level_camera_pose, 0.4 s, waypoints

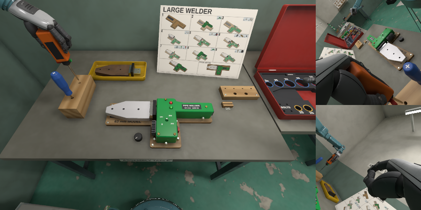R 404 291 245, -68 58 44, -49 -81 31, 0, tips 33 78 95, 29 110 121, 6 40 65. L -341 271 446, 3 100 6, -100 3 9, 34, tips 25 -21 124, 24 -72 126, 5 -68 125. Base. Head 6 53. Camera 1265, 0 80 60, 100 0 0
R601573311432558544451419531000t500500500i500500500m500500500 L415568361503600506400503509034t500500500i500500500m500500500 B500500500 E500500

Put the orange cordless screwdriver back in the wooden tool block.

Rt500501500i500501500 L415568362501600504402501517019t498457482i498524492m500519491 B500499500 E501500
